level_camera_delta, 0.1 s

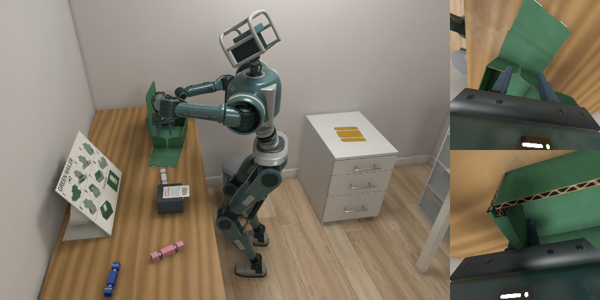R -322 1099 1896, -29 96 1, -4 -1 -100, 9. L -326 997 1612, 0 100 1, -97 0 -26, 51. Base. Camera 1119, 0 56 83, 100 1 0

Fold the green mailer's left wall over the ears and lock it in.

R500508501500500500499 L497503476500471500490 B500500500
